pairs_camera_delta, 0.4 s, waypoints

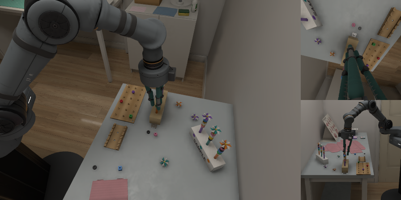R 27 15 692, 9 66 75, -70 57 -43, 22. Base. Camera 647, 1 -64 -77

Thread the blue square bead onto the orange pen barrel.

position x=-7 y=-31 z=-57 rotation rx=-0.2 ry=-2.6 rz=-2.8
